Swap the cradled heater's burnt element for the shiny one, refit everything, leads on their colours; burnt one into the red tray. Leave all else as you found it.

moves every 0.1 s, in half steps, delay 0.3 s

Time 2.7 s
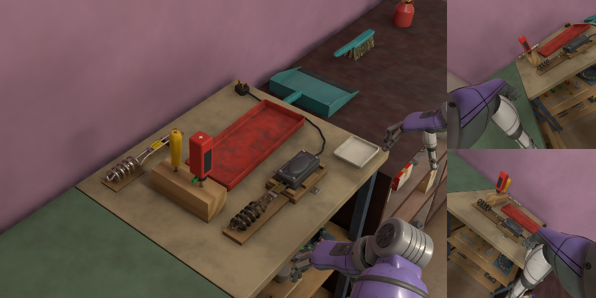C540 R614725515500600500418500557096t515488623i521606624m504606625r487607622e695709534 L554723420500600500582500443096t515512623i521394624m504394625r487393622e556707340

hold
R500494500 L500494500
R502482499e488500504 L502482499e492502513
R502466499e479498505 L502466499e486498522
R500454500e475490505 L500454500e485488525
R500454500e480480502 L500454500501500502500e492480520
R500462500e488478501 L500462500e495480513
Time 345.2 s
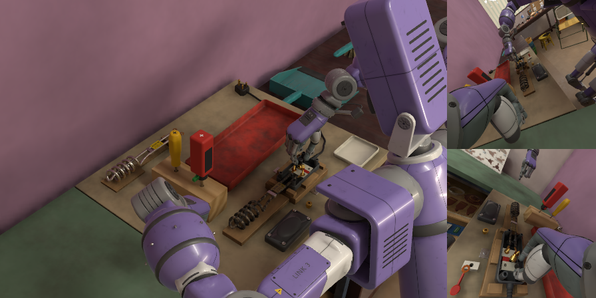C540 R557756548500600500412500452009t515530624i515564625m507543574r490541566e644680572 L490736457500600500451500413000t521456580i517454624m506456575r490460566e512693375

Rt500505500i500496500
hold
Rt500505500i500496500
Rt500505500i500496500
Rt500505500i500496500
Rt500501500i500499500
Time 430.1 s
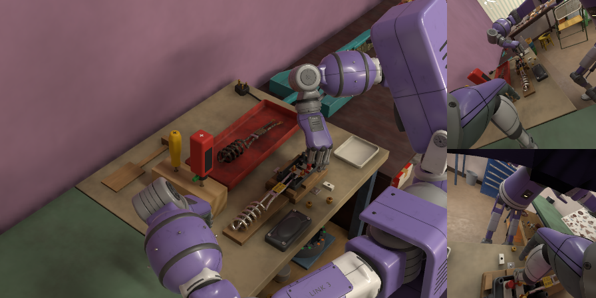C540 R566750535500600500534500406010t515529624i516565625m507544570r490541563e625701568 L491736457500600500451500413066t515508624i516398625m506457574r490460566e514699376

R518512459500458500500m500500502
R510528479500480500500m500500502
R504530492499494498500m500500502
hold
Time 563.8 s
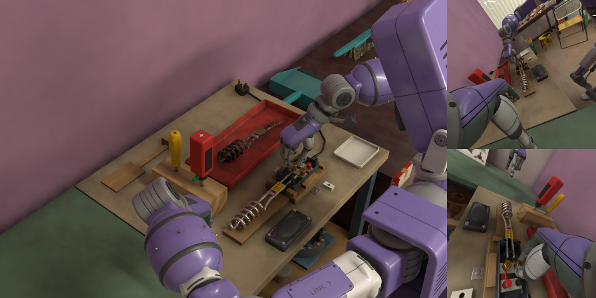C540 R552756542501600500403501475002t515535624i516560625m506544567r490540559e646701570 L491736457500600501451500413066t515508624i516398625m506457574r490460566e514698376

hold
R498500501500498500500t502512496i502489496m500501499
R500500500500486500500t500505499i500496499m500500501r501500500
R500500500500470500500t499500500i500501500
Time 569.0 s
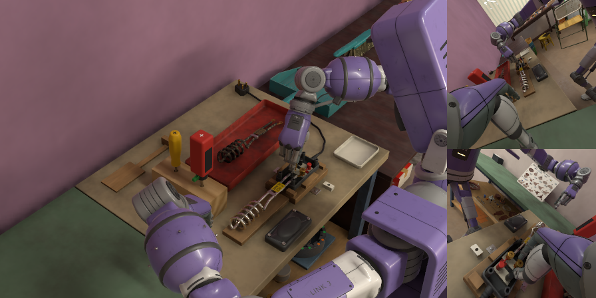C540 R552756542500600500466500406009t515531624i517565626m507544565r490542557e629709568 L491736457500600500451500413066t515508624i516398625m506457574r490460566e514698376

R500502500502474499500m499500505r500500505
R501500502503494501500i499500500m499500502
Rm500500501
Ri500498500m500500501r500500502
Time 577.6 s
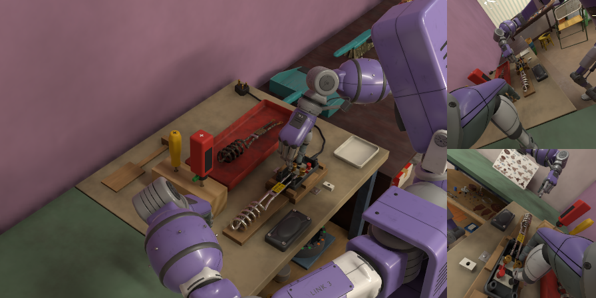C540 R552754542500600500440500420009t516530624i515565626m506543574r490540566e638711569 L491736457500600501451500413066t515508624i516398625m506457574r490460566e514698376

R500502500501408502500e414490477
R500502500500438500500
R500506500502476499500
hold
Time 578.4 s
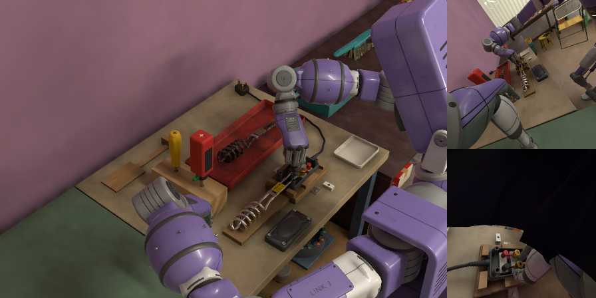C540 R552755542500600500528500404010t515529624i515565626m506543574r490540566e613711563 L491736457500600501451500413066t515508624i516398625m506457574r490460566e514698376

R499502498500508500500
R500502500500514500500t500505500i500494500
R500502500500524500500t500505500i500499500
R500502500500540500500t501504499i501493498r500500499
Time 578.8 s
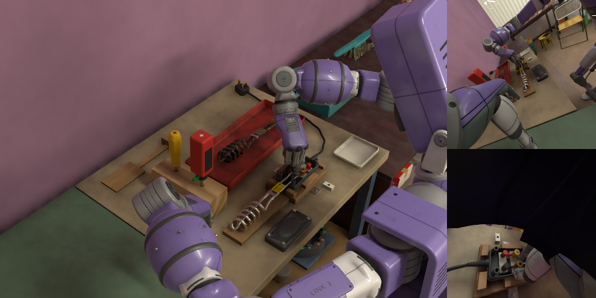C540 R552756542500600500526500403006t515532624i515562626m506543574r490540566e613711563 L491736457500600501451500413066t515508624i516398625m506457574r490460566e514698376

R500502500500566500500t501508497i502488496m500500497r500500497
R501502502500592500500t502512495i503484494e584498523
R501500502500606500500i502486495m500500497r500500497
R501500502500608500500t503513496m500500497r500500497
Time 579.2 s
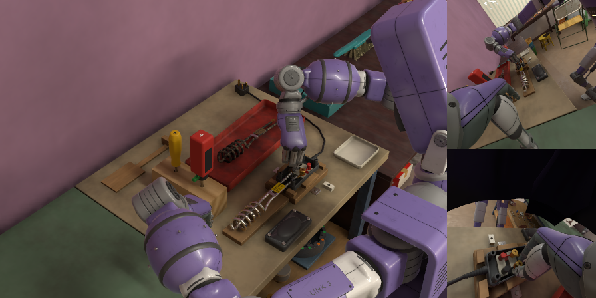C540 R551756542500600500502500400003t514534625i515560626m506543574r490540566e618712564 L491736457500600501451500413066t515508624i516398625m506457574r490460566e514698376

R501500502498606501500m500500497
R500500500498600501500m500500497r500500497
R502500499500598500500
R502500499500596500500t504513496m500500497r500501497e525512497
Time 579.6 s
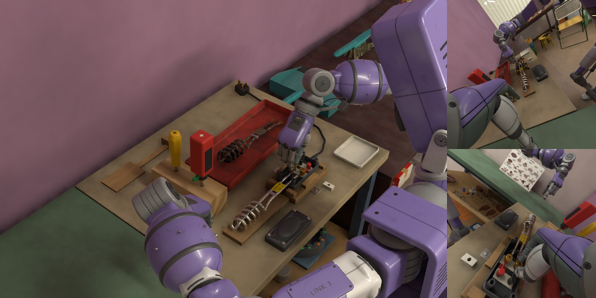C540 R551756542501600501432501427002t514534624i516558625m507544570r490540562e636712569 L491736457500600501451500413066t515508624i516398625m506457574r490460566e514698376

R500498500499576503500e507532493
R498498501499536503500
R498500501500510500500m500500497r500501498
hold
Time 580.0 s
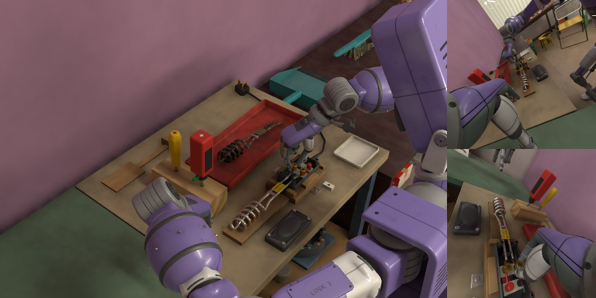C540 R552756542500600500401500488002t513534624i516558625m507544567r490540559e646711569 L491736457500600501451500413066t515508624i516398625m506457574r490460566e514698376

hold
R500498500500484500500t502507498i501494498
R500500500500466500500t499500500i500499500m500500502r500499501
R500500500500440500500t500499500i500501500
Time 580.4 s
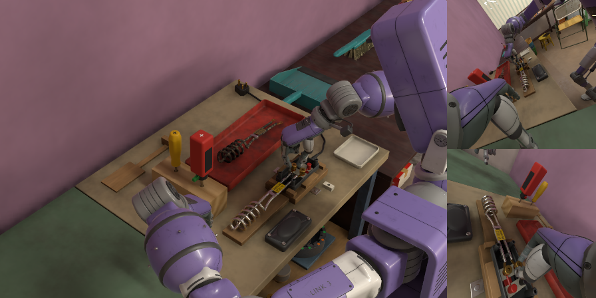C540 R551756542500600500400500498002t514534624i516558625m507544564r490542557e646714568 L491736457500600501451500413066t515508624i516398625m506457574r490460566e514698376

R500500500500420500500t500499500i500501500
R500500500500412500500t500498500i500502500
R499500498500410500500t500497500i500502500
R500500500498408501500i500502499
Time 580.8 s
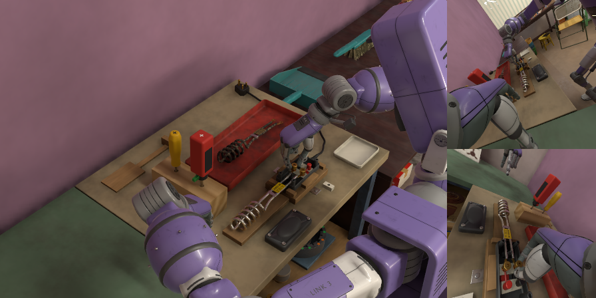C540 R552756542500600500406500465005t514532624i515560626m507544565r490541557e646714569 L491736457500600501451500413066t515508624i516398625m506457574r490460566e514698376

R500500500499410503500
R500500500501408502500i500502500m500500501r500500502e422496489
R500500500501410502500m500499503r500500504
R500500500500408500500m500500505r500500505
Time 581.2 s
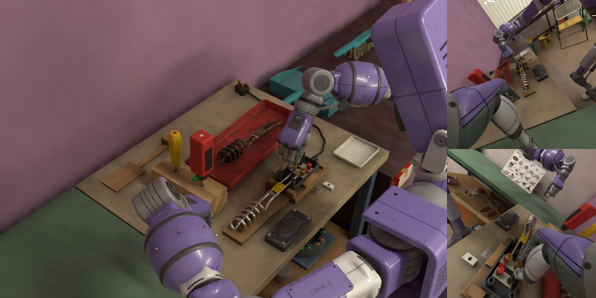C540 R552756542500600499449500414007t515531624i516562625m507544566r490541557e636715568 L491736457500600501451500413066t515508624i516398625m506457574r490460566e514698376

R500502500502418499500m499500505r500500505
R497500499502446499500t500499500m499500504
hold
R501502502i499500500
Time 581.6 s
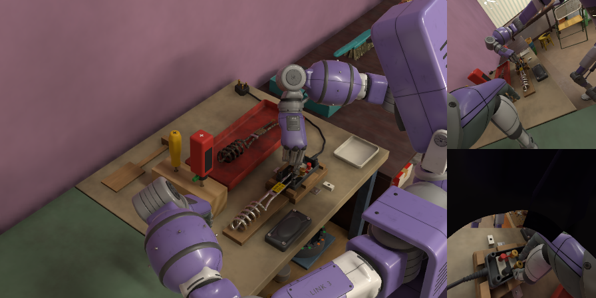C540 R552756542500600499513499401009t515530624i516564626m507543570r490540562e619715564 L491736457500600500451500413066t515508624i516398625m506457574r490460566e514698376

Rm500500501r500500501
Rm500501502r500500502
hold
Rt501505500i501494500
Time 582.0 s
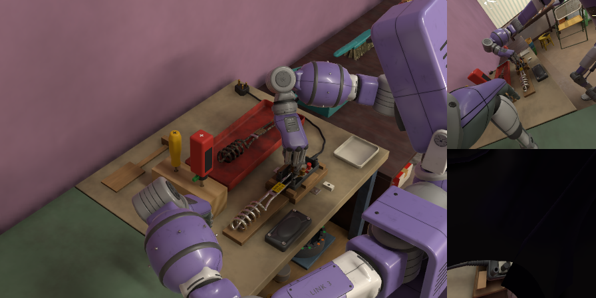C540 R552756542500600500528499404010t514529624i515565626m506543572r490541564e612714562 L491736457500600501451500413066t515508624i516398625m506457574r490460566e514698376

R500500500500502500500
R500500500500506500500i501493500
R502500499500512500500t500502500i500496499
R503500501500520500500t501507498i501492497m500500499r500500499e521496510
R501500502500530500500t502512496i502489495m500500497r500500497
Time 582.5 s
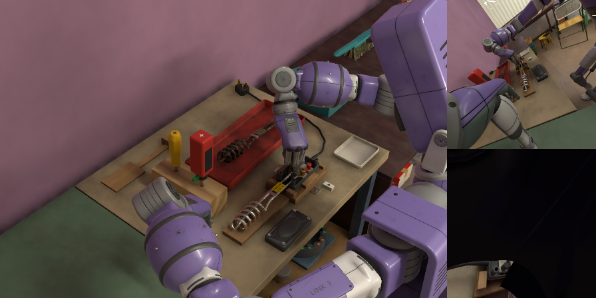C540 R551756542500600500527500404008t515530625i516562626m506544574r490541566e612714562 L491736457500600501451500413066t515508624i516398625m506457574r490460566e514698376

R501500502500552500500t503514496i502487495
R500500500500582500500t504514496i502486495m500500497r500500497
R501500502500600500500t507514496i502487496m500500497r500500497
R504498502500608500500t507514496m500500497e597494518
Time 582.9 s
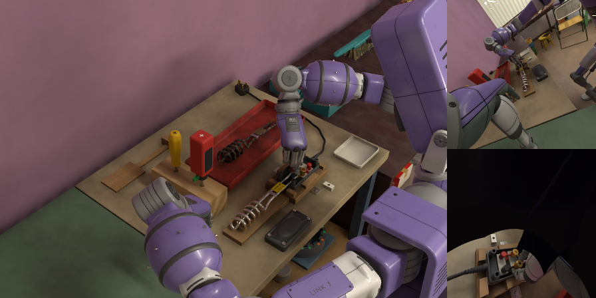C540 R551756542500600500508500400007t512530624i516560625m506544572r490541564e616714563 L491736457500600501451500413066t515508624i516398625m506457574r490460566e514698376

R507498500499610498500i502488496m500500497r500500497
R509498496497608499500m500500497r500501497
R510502493497604499500t511508499m500500497
R507502495499602498500m500500497r500501497e537512497
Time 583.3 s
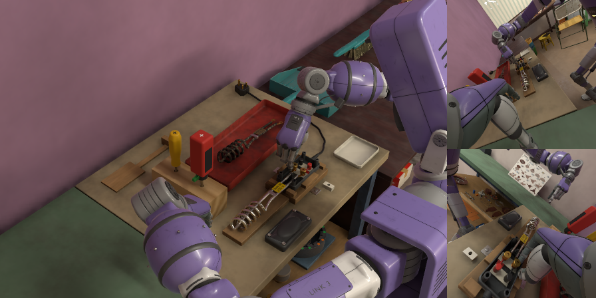C540 R550756543500600501439501420000t506536622i516556624m506544569r490541561e633715568 L490736457500600501451500413066t515508624i516398625m506457574r490460566e514698376

R505502497498586501500t507503500m500500497e513536491
R504502495498550501500m500500497r500501498
R504502495m500501498
Rr500501499
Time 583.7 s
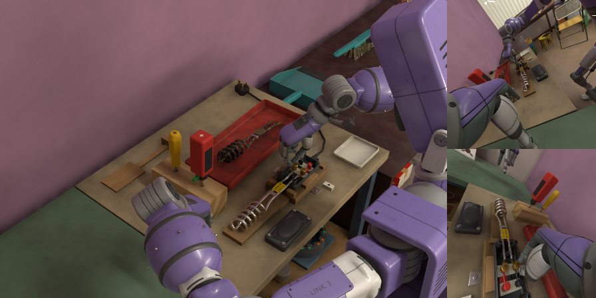C540 R551755543501600500401501484000t508541621i517555624m506544565r490542557e645714568 L491736457500600501451500413066t515508624i516398625m506457574r490460566e514698376

R503504493500500500500
hold
hold
R502500499500500500500
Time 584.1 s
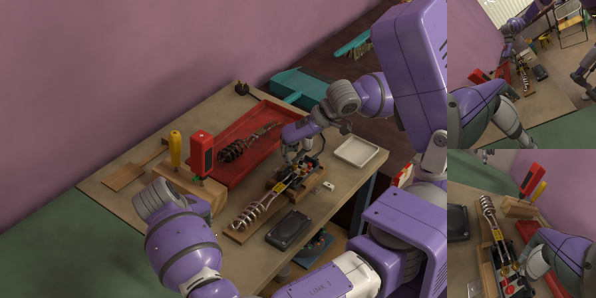C540 R551755543500600500400500498000t508541621i517554624m506545563r490543556e646718568 L491736457500600501451500413066t515508624i516398625m506457574r490460566e514698376

hold
R501500497t507505499i501491497
hold
R502500499500500500500
R502500499
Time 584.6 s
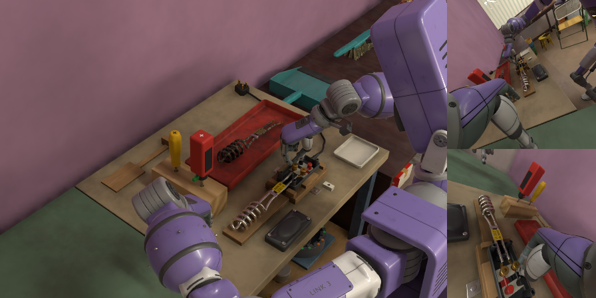C540 R551755543499600500400499499000t510541622i517554624m506545563r490543556e646718568 L491736457500600501451500413066t515508624i516398625m506457574r490460566e514698376

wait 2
Ri501492497
Rt505502500i501495499m500499501r500500502
Rt504495501i500504500m500499505r500499505
Rt504489502i499511501m500499506r500497509
Rt503488502i498512501m500499509r500498508
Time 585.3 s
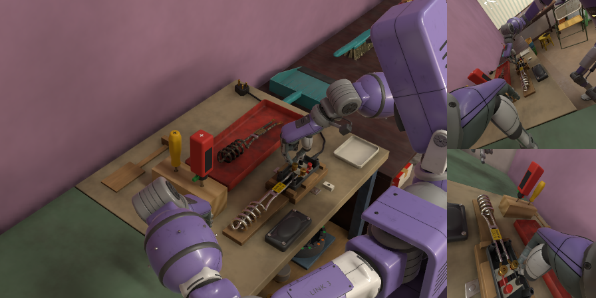C540 R551755544499600500400499499000t511541622i517552624m506545563r490543556e646718568 L491736457500600501451500413066t515508624i516398625m506457574r490460566e514698376

Rt503490502i498511501
Ri499504501m500499504
R501500497t501499500m500500502r500500501
R502500492501498497500t500501500
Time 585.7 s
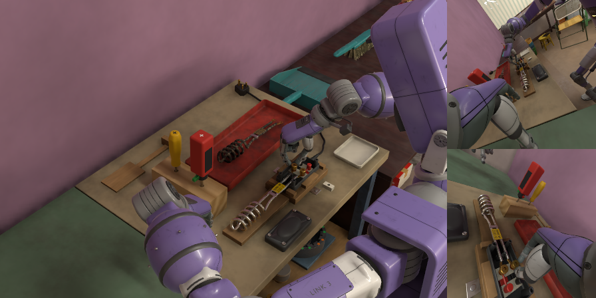C540 R551755543499600500400499499005t514532624i516561625m506544570r490540564e646718568 L491736457500600501451500413066t515508624i516398625m506457574r490460566e514698376

R503498491i500499500
R502496496499496498500
R501496502500468500500
R501498502500428500500
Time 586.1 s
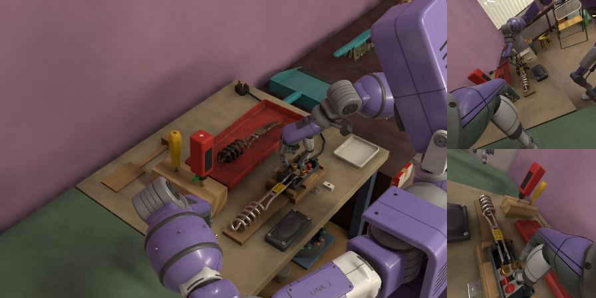C540 R551755542500600500400500498011t516528624i515565626m506543574r490540566e646718568 L491736457500600501451500413066t515508624i516398625m506457574r490460566e514698376

R498498501498406501500
R498498501498404501500
R500500500501402502500
R500500500501400502500
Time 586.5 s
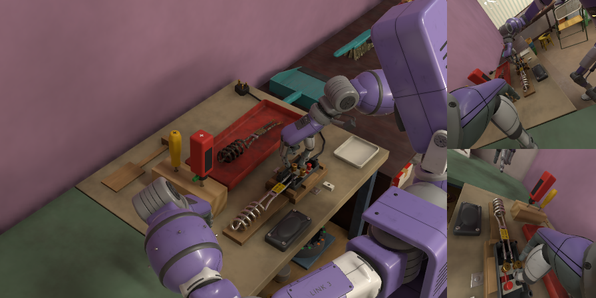C540 R552755542501600500404501472010t515529624i515565626m506543574r490540566e645717568 L491736457500600501451500413066t515508624i516398625m506457574r490460566e514698376

R500500500500400500500t499499500
R498502501500402500500e412490485
R500502500500400500500
R500500500500402500500
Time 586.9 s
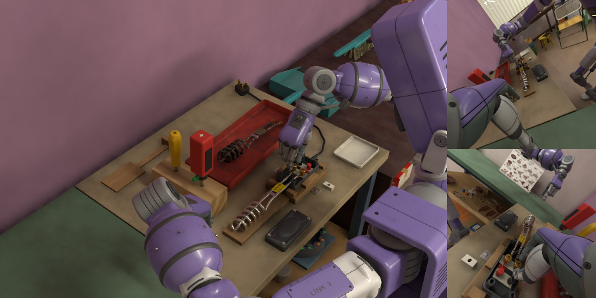C540 R552755542500600500447500415009t516530624i515565626m506543574r490540566e634718567 L491736457500600501451500413066t515508624i516398625m506457574r490460566e514698376

R500504500500436500500
R500506500
R501506502503494501500
hold
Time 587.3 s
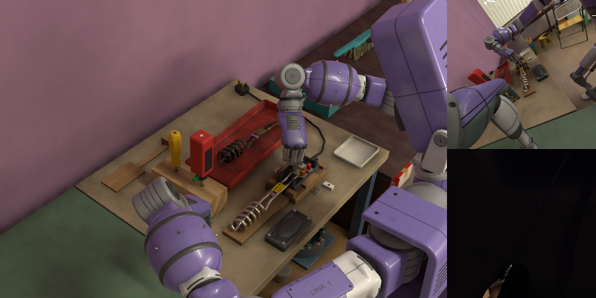C540 R552755542500600499516499401010t515529624i515565626m506543574r490540566e615716562 L491736457500600500451500413066t515508624i516398625m506457574r490460566e514698376

hold
R499502498502502499500t500501500i500498500
Rt500505500i500494500
R501502497500502500500
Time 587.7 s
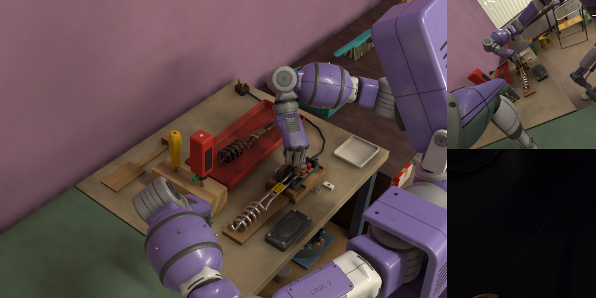C540 R552756542500600500529500404010t515529624i515565626m506543574r490540566e612716561 L491736457500600501451500413066t515508624i516398625m506457574r490460566e514698376

R501500497500504500500t500501500i500498500
R500500500500512500500t501505498i501494498m500500499r500500499
R500500500500522500500t502511497i502489496m500500497r500500497
R501500502500538500500t503518494i503483493
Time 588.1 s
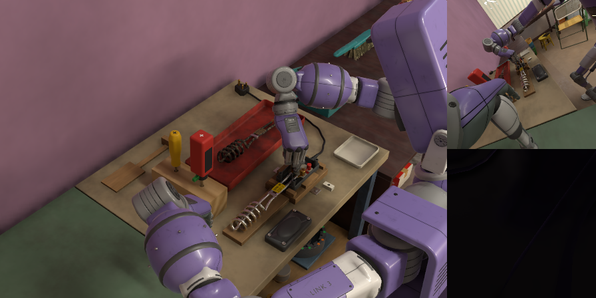C540 R552756542500600500527500404008t514530625i515562626m506543574r490540566e613716561 L491736457500600501451500413066t515508624i516398625m506457574r490460566e514698376

R500500500500550500500i503484494m500500497r500500497e545504515
R503500501499558498500t504519494i502484494m500500497r500500497
R503500501499560498500i502485495m500500497
R503498501498558501500m500500497r500500497
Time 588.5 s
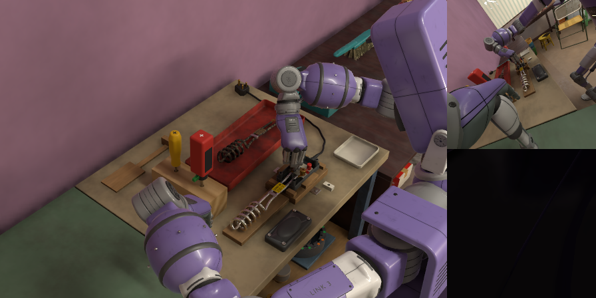C540 R551756542500600501511501401006t512530624i516559625m507544572r490541564e616717563 L491736457500600501451500413066t515508624i516398625m506457574r490460566e514698376

R506498501498558501500m500500497r500501497
R507500500499558498500t510516496i503486495m500500497e556496510
R507500500499560498500t507510497m500500497r500501497
R507500500499560498500m500500497r500501498
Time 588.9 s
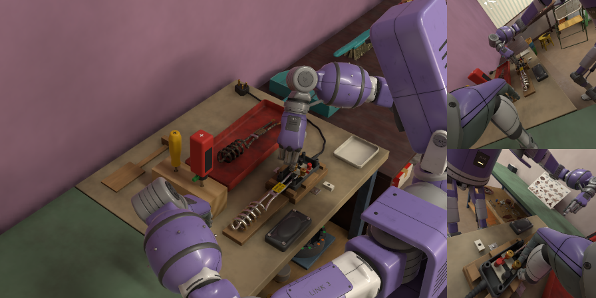C540 R551756542500600500469500405001t507534623i516556624m507544569r490541560e627719566 L491736457500600501451500413066t515508624i516398625m506457574r490460566e514698376

R508502497500558500500m500500497r500501498
R508502497500556500500m500501498r500501499
R508502497499558498500
R505502497499558498500t509509498i501486494
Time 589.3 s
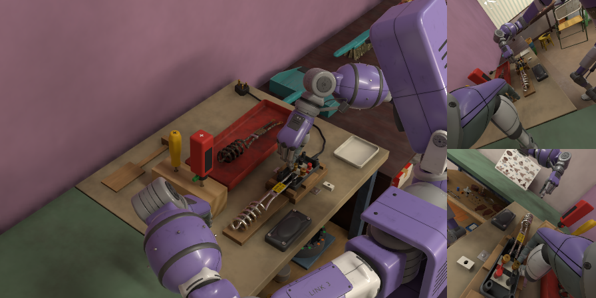C540 R551756542500600500431500427000t508541621i518556625m507544565r490542557e638718567 L491736457500600501451500413066t515508624i516398625m506457574r490460566e514698376

R507504495499558498500
R507504495499558498500
R507504495502554499500
R505504494500536500500
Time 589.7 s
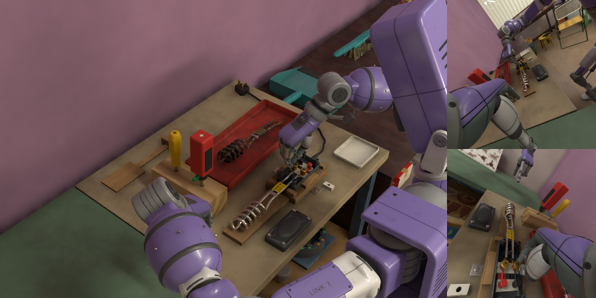C540 R551755542500600500407500462000t508543621i518555624m507545563r490543556e644717568 L491736457500600501451500413066t515508624i516398625m506457574r490460566e514698376

hold
hold
hold
R502500499500500500500
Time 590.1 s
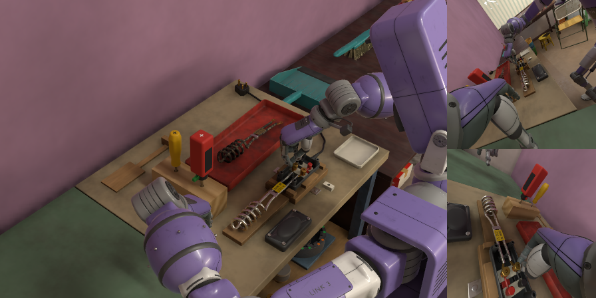C540 R551755542499600500400499497000t509549619i517553624m507545563r490543556e646718568 L491736457500600501451500413066t515508624i516398625m506457574r490460566e514698376

hold
hold
hold
R500500500500500500500
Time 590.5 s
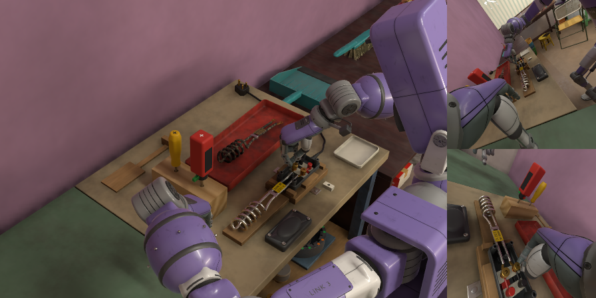C540 R550755543499600500400499499000t510549619i517552623m507545563r490543556e646718568 L491736457500600501451500413066t515508624i516398625m506457574r490460566e514698376

hold
Rt506502499i502489496
Ri502490496
hold
R503500498t504499499i501493497m500500501r500500501
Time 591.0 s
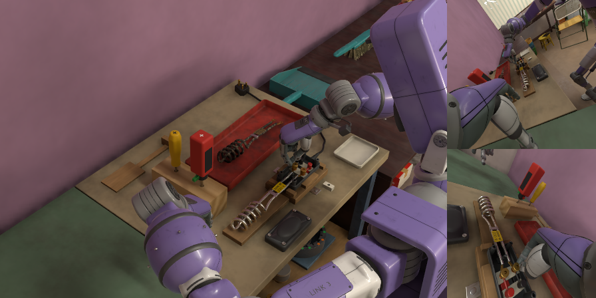C540 R550755543499600500400499499000t510548619i517552623m507545563r490543556e646718568 L491736457500600501451500413066t515508624i516398625m506457574r490460566e514698376

Rt503491501i500502500m500499505r500499504
Rt503482504i499513503m500498508r500500507
Rt502479505i498517504m500500506r500498509
Rt503477506i498515503m499500506
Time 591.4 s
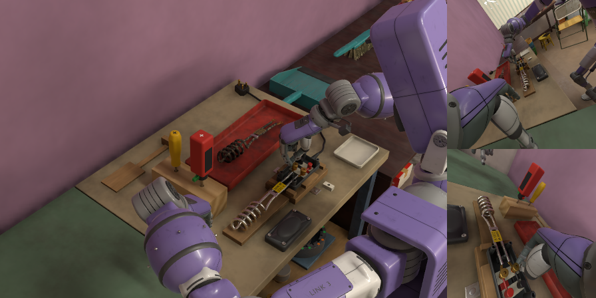C540 R550755543498600500400498499000t511548619i519551623m507545563r490543556e646718568 L491736457500600501451500413066t515508624i516398625m506457574r490460566e514698376

Rt505482504i498506500m499500504
Rt504491502
Rt501501500i499499499
R502500499t499505500
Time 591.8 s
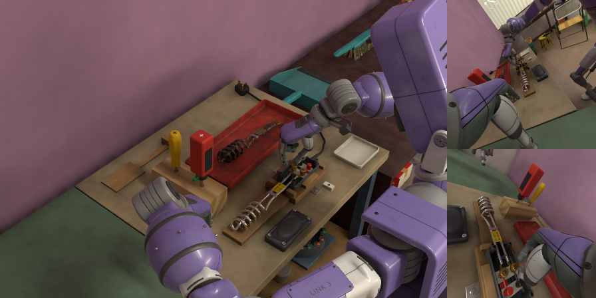C540 R551755543499600500400499499010t512530623i518566627m506544571r490541565e646718568 L491736457500600501451500413066t515508624i516398625m506457574r490460566e514698376

R505502494501498497500t499506499
R505500494t499504500i499500500
R503496498
R501494502500480500500i499500500
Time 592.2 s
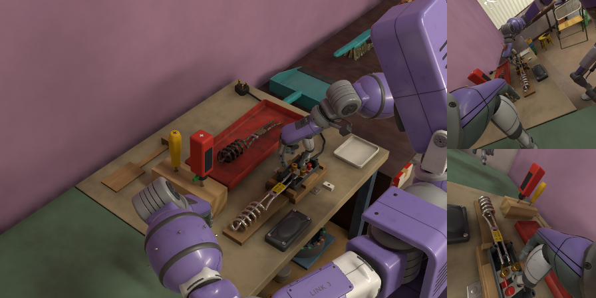C540 R551755542499600500400499499015t515524624i516566626m506543574r490541566e646718568 L491736457500600501451500413066t515508624i516398625m506457574r490460566e514698376

R500498500500444500500t500501500
R500500500500418500500
R498500501500412500500
R498498501498410501500
